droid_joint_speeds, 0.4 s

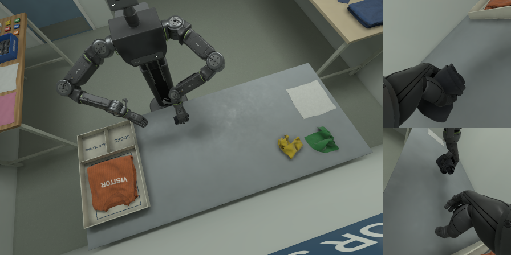R joints 45 67 -70 125 62 -45 3, 406 -169 153, 0 0 -100, 58 82 0, 46, tips 13 11 104, 18 69 106, 3 68 105, -10 69 102, -23 71 92. L joints 81 34 -115 117 29 -72 104, 466 82 128, 0 0 -100, -100 0 0, 24, tips 13 -21 105, 18 -60 105, 3 -56 105, -11 -52 102, -23 -54 91. Torso joints 820. Base. Camera 944 87 1187, -35 4 -93, 29 95 -7

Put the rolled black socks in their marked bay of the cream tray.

[0.00, 0.01, 0.00, 0.01, 0.00, 0.00, 0.00, 0.43, 0.000, 0.000, 0.000, 0.000, 0.000, 0.000, 0.000, 0.000, 0.000, 0.000, 0.000, 0.000, 0.000, 0.000, 0.000, 0.00, 0.00, 0.00, 0.01, 0.00, -0.01, 0.00, 0.73, 0.000, 0.000, 0.000, 0.000, 0.000, 0.000, 0.000, 0.000, 0.000, 0.000, 0.000, 0.000, 0.000, 0.000, 0.000, 0.000, -0.010, -0.078, 0.003]
